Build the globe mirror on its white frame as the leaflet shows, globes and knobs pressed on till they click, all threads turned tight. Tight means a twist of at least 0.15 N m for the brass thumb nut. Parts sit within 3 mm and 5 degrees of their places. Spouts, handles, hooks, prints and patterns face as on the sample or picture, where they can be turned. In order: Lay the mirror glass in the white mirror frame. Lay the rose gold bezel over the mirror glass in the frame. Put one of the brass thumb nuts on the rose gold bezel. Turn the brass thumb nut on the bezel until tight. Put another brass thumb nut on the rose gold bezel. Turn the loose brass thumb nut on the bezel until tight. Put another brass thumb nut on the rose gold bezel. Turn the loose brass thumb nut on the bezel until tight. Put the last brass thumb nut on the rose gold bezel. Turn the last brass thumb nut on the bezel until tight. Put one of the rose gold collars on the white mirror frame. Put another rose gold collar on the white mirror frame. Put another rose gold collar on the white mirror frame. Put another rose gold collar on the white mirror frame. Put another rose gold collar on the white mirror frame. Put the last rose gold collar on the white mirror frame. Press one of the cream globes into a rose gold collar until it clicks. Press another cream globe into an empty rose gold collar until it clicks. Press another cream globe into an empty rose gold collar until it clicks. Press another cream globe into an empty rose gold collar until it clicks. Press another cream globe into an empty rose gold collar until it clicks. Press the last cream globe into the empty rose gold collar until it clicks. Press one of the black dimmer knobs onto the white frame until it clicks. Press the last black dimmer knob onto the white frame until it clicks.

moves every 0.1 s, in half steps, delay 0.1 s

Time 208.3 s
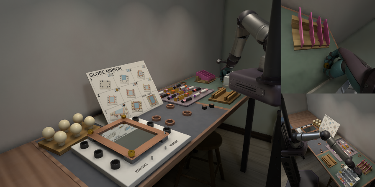C518 R658604633500600500495500600018t515528625i524560626m506561626r490540566l478539560e647494540

Rt502522493i498493497m500494496r500500497
R499494498500498500500t502521493i498491497m500492496r500500497l501500497
R492470492500494500500i498489496m499490496r500500497l500500497
R477444484500486500500r500500497
R455428468500474500500r500500497l500500498
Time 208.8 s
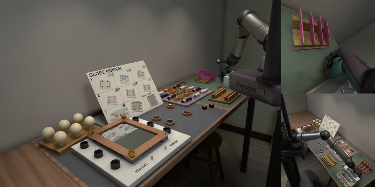C518 R657602633500600500494500600015t515531624i524561625m506562625r490540562l479539556e647491539

R430428451500462500500r500500497l501501498
R413438438500454500500
R402448432500452500500i499490497r500501497l500501498
R395460428500450500500
R393470425500450500500e507454471
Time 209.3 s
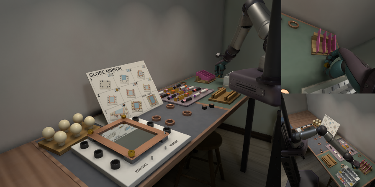C518 R640588621500600500463500593015t515531624i524560625m505562625r490541557l479541552e651476532

R391476425500450500500r499501499l500501499
R392480423500450502500
R392482421500450502500
R395484417500450502500t501519493r500501499l500500499
R398486414500450500500
